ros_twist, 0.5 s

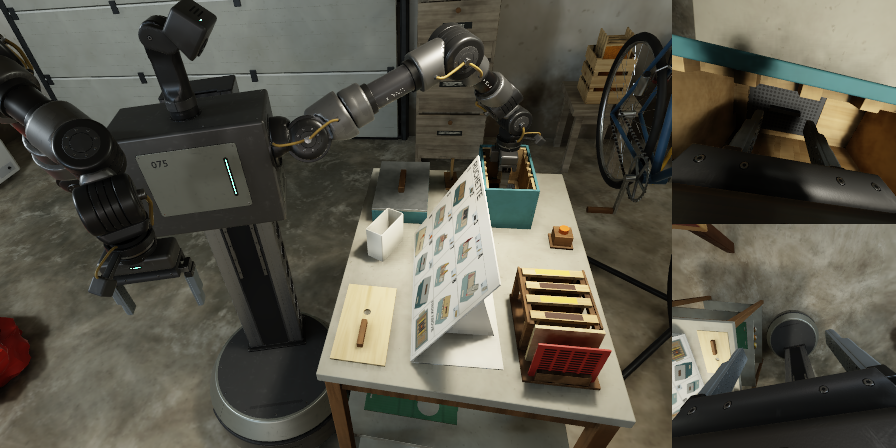R 457 -9 311, 0 0 -100, 0 -100 0, 110. L -77 810 60, -1 -1 -100, 95 -30 0, 57. Base. Camera 957 297 846, -77 0 -64, 9 99 -10

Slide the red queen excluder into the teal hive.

right_twist: {linear: {x: 0.000, y: 0.000, z: 0.000}, angular: {x: 0.00, y: 0.00, z: 0.00}}
right_gripper: {position: 0.110}
left_twist: {linear: {x: 0.036, y: -0.006, z: 0.191}, angular: {x: 0.01, y: 0.00, z: 0.00}}
left_gripper: {position: 0.023}
cmd_vel: {linear: {x: 0.000, y: 0.000}, angular: {z: 0.000}}
